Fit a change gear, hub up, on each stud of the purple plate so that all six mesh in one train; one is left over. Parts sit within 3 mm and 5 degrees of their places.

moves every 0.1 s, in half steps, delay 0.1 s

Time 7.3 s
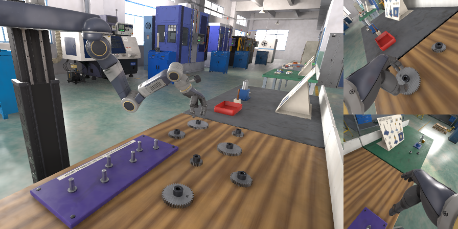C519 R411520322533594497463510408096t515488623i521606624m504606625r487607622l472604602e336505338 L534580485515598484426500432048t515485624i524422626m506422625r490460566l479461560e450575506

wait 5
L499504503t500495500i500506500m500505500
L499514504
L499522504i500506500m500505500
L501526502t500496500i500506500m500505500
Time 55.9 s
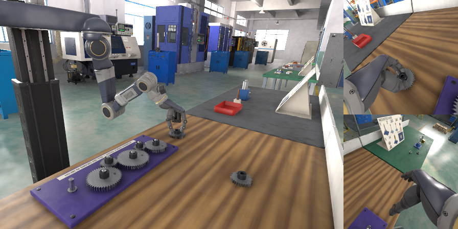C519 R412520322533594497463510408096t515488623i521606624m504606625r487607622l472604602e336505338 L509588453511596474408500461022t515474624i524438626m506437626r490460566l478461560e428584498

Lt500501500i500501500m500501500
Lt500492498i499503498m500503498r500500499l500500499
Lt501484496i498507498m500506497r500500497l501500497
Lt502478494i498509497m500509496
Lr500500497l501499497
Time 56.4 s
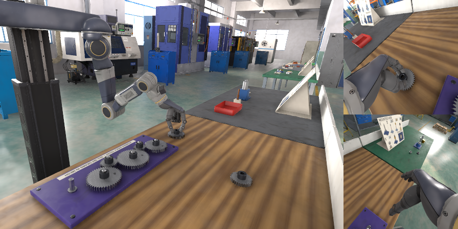C519 R412520322533594497463510408096t515488623i521606624m504606625r487607622l472604602e336505338 L508589453511596474408500461018t515472624i523439625m506439625r490460564l479461558e427584498

Lt502479494i499511497m499511496r500500497
Lr500500497l500500498
L499496503i498511496r500500497l500500498
L499484503
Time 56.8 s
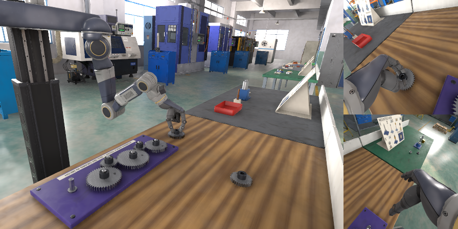C519 R412520322533594497463510408096t515488623i521606624m504606625r487607622l472604602e336505338 L508589453511596474408500461017t515472624i524440626m505440625r491460561l479460555e428584498

L497464499i498510496r500500497l500499498e540490512
L492436490e570482515
L482418478500504500500e589474507
L464428455500508500500t502479493r499499499l500499498e584472491
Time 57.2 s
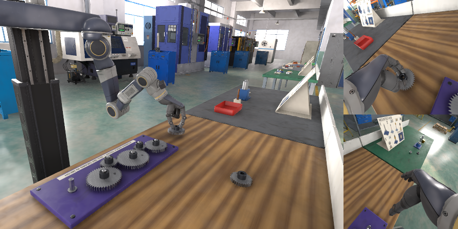C519 R412520322533594497463510408096t515488623i521606624m504606625r487607622l472604602e336505338 L507579451511596474408500461017t515472624i524440625m505440625r491460558l479459553e440580500

L450450432500512500500e566476476
L442474420502516499500e546482468
L439490417502518499500r500498499e532488464
L439498417500520500500e525490460
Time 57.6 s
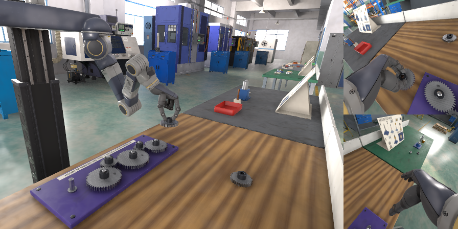C519 R412520322533594497463510408096t515488623i521606624m504606625r487607622l472604602e336505338 L497570436509596475404501471017t515472624i524440625m505439625r490459557l478458551e451576494

L439498417501522502500e524488456
L439496417501524502500e525484454
L440496414500524500500e524484450
L438498415500526500500e519484448
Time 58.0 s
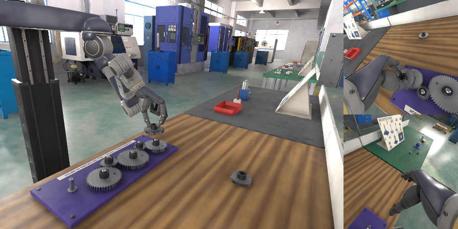C519 R412520322533594497463510408096t515488623i521606624m504606625r487607622l472604602e336505338 L483570417504597474401501487017t515472624i524440625m505439625r490458556l478458551e456573483

L439498417500526500500e516482446
L439496417500526500500e513478443
L441496416500526500500e510476440
L441498416501524502500e505476439
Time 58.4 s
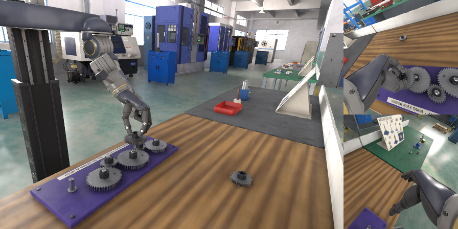C519 R412520322533594497463510408096t515488623i521606624m504606625r487607622l472604602e336505338 L470570398499597475400501507017t515472624i524440625m505439625r490458556l478458551e459568471

L440498419501524502500e501474439
L440496419500524500500e497474440
L441496416500522500500e492472437
L441498416500520500500e486470437
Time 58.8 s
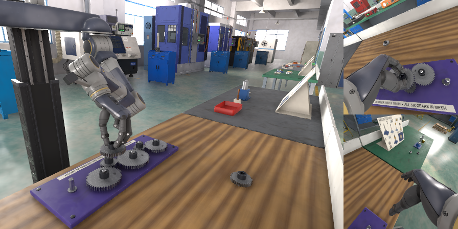C519 R412520322533594497463510408096t515488623i521606624m504606625r487607622l472604602e336505338 L457571379495597477403501525017t515472624i524440625m505439626r490458556l478458551e458562457

L442500420498518501500e482470440
L447504429498514501500e479474448
L455506441500510500500e477478457
L470510461498506501500e483486474
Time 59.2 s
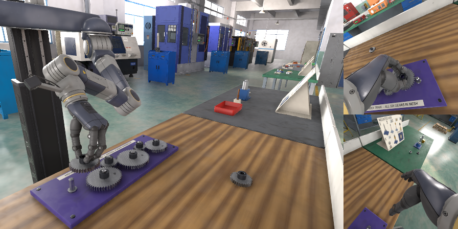C519 R411520322533594497463510408096t515488623i521606624m504606625r487607622l472604602e336505338 L445572361492597478407500536017t515472624i524440625m505439626r490458556l478458551e453556445

L485510480498504501500
L496506495
hold
hold
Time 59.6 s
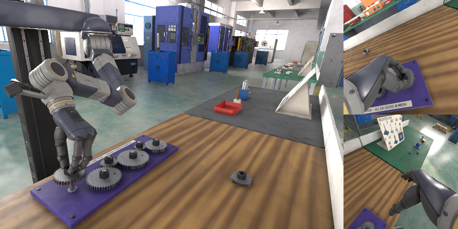C519 R411520322533594497463510408096t515488623i521606624m504606625r487607622l472604602e336505338 L441574356491597478408500539017t515472624i524440625m505439626r490458556l478458551e452556443

hold
hold
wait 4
L499498504499496498500
L499500504499492496500
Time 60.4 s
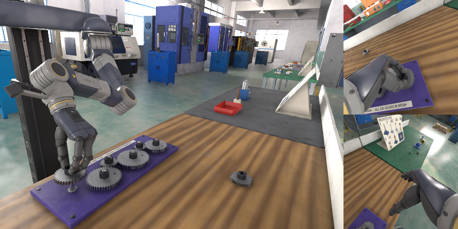C519 R411520322533594497463510408096t515488623i521606624m504606625r487607622l472604602e336505338 L442574356491597478408500538017t515472624i524440625m505439626r490458556l478458551e452556443

L499502503t501479493r500499499
L499504503499498498500
L499508504
L499512504
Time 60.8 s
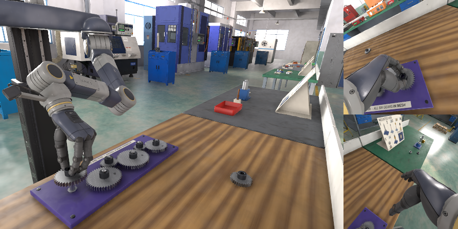C519 R411520322533594497463510408096t515488623i521606624m504606625r487607622l472604602e336505338 L441576356494597477406502535017t514471624i524440625m505439626r490457556l478458551e451557443

L501512504
L501514502
L501516502
L501514504
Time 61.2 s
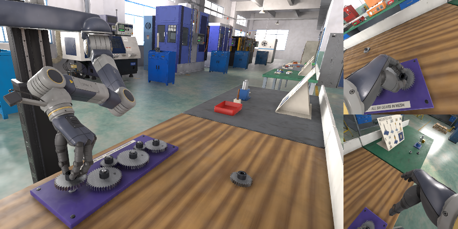C519 R411520322533594497463510408096t515488623i521606624m504606625r487607622l472604602e336505338 L441579356494597477406502535016t514471624i525440625m505440626r490457556l478458551e451558445

L501510504
L501508504
L501508504
L501508504
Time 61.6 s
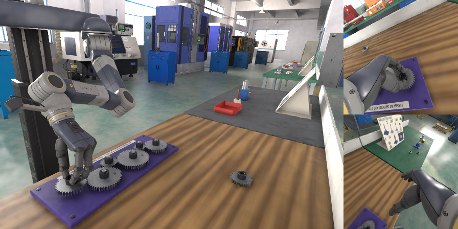C519 R411520322534594497463510408096t515488623i521606624m504606625r487607622l472604602e336505338 L441582356494597477406502535016t514471624i525440625m505440625r490457556l478458551e450559445

L501508504
L501510504t504479493i497511496
hold
hold
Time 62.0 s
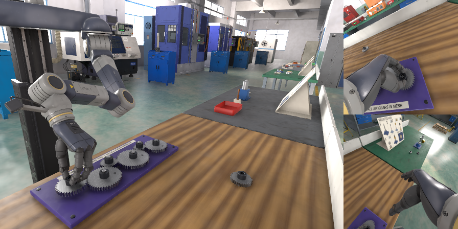C519 R411520322534594497463510408096t515488623i521606624m504606625r487607622l472604602e336505338 L441582356494597477407503535016t514472624i524440625m505440625r490457556l478458551e450559445

L501500504501502502500
L501492504499506503500
L501490504497508503500
L502490506497510503500
L501496504497508503500
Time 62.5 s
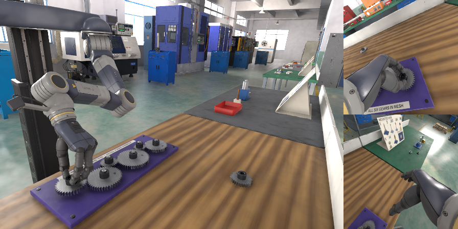C519 R412520322533594497463510408096t515488623i521606624m504606625r487607622l472604602e336505338 L441581356491597476408502540016t514472624i524440625m505440625r490457556l478458551e452560447

L501502504
L501504502
L501506502500502500500
L501508504
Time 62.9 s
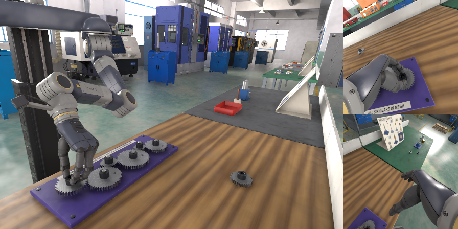C519 R411520322534594497463510408096t515488623i521606624m504606625r487607622l472604602e336505338 L441582356490596475409501542017t515472624i524440625m505440625r490457556l478458551e452561448

L501510504500502500500
L501510504
L501512504m501508497
hold
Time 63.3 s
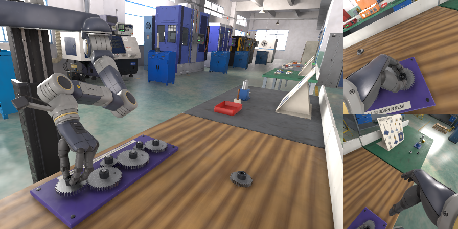C519 R411520322534594497463510408096t515488623i521606624m504606625r487607622l472604602e336505338 L442582356490596475410502544017t515472624i524440625m505441624r490457556l478458551e452561449

hold
hold
hold
L501486502
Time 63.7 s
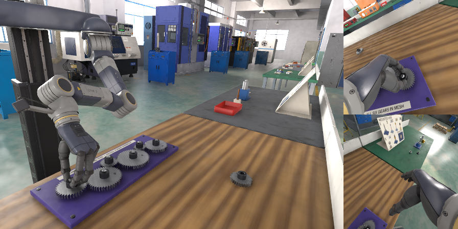C519 R412520322533594497463510408096t515488623i521606624m504606625r487607622l472604602e336505338 L442584356490596476410501544017t515472624i524440625m506440625r490457556l478458551e452562449

L501478504499500498500e510488492
L501478504501502497500
L501486504502502499500
L501494504
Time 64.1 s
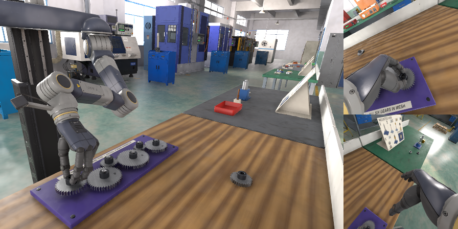C519 R411520322533594497463510408096t515488623i521606624m504606625r487607622l472604602e336505338 L442581356490597477410501544017t515472624i524440625m506440625r490457556l478458551e453560448

L501502504
L501506504500502500500
L501506504
L501506504500502500500
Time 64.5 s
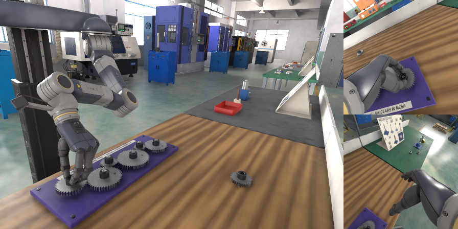C519 R411520322533594497463510408096t515488623i521606624m504606625r487607622l472604602e336505338 L442582356490597477411501545017t515472624i524440625m506440625r490457556l478458551e453560448

L501506504500504500500
L501504504
hold
L501500504
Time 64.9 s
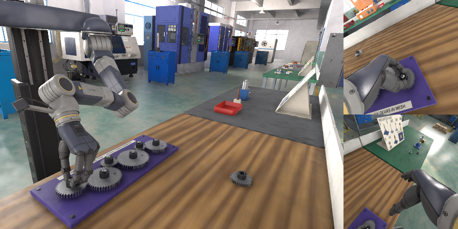C519 R411520322533594497463510408096t515488623i521606624m504606625r487607622l472604602e336505338 L442584356489597478412501547017t515472624i524440625m506440625r490457556l478458551e453561449

hold
hold
hold
Lt502489497i499506498m500504498
L501496504t499500500i500501500m500501500
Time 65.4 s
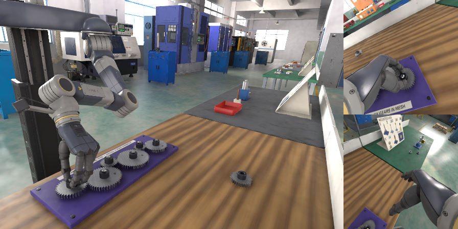C519 R411520322533594497463510408096t515488623i521606624m504606625r487607622l472604602e336505338 L442584356489597478412501547017t515472624i524440625m506440625r490457556l478458551e453561449

L501484502t500501500i500498500m500498500
L499468503t500502500i500497500m500497500
L497444505t500502500i500496500m500496500
L500426506t500507500i500490500m500490500r500502502l500501502
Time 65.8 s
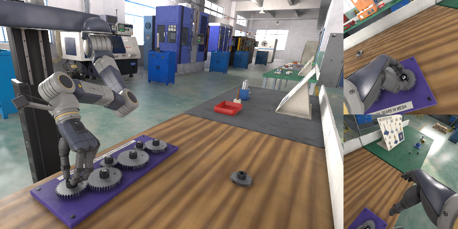C519 R412520322533594497463510408096t515488623i521606624m504606625r487607622l472604602e336505338 L442579356490597478412501547022t515474624i524437625m506438625r490457556l478458551e454559447

L503416509t500512500i499485500m500485500r500501504l500501503
L504416518t500508500r500503505l501502506e518462477
L512428536r500501506l500500504
L522446554l500500502
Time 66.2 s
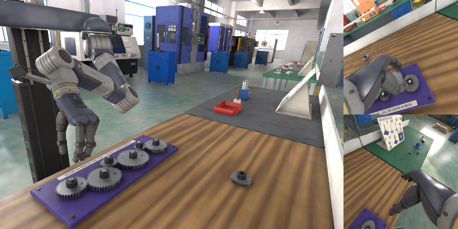C519 R411520322534594497463510408096t515488623i521606624m504606625r487607622l472604602e336505338 L443561359490597477412502547047t515485624i524423626m506423625r490460560l479460555e457552443

L526470561r500499503l500500502
L524490560r500500502
L518500547r500500502l500500502
L512500530
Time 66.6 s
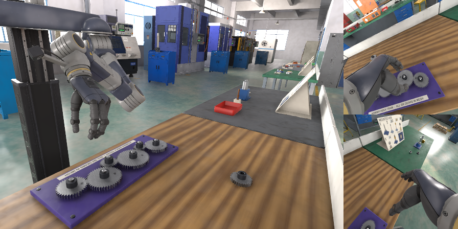C519 R412520322533594497463510408096t515488623i521606624m504606625r487607622l472604602e336505338 L448556371489597477412501547048t515485624i524422626m506422625r490460565l478460558e461555450

hold
L499498504l501501501
hold
hold
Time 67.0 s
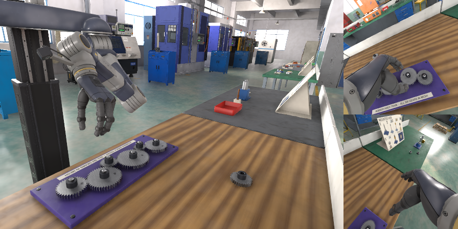C519 R411520322534594497463510408096t515488623i521606624m504606625r487607622l472604602e336505338 L449556374489597478412501547048t515485624i524422626m506422625r490459566l479461559e461555451

hold
hold
hold
hold
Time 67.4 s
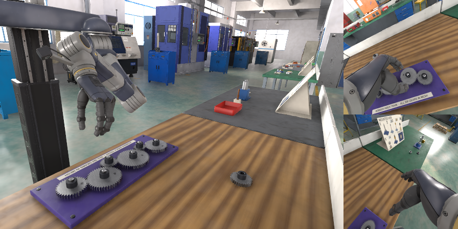C519 R411520322533594497463510408096t515488623i521606624m504606625r487607622l472604602e336505338 L449556374489597478412501547048t515485624i524422626m506422625r490460566l479461559e461555451

hold
hold
hold
hold
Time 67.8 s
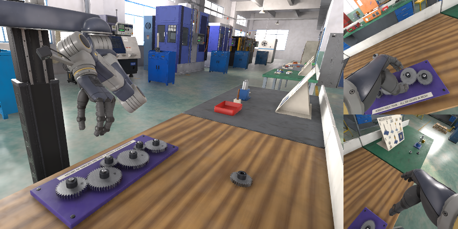C519 R411520322533594497463510408096t515488623i521606624m504606625r487607622l472604602e336505338 L449556374489597478412501547048t515485624i524422626m506422625r490460566l479461559e461555451

done
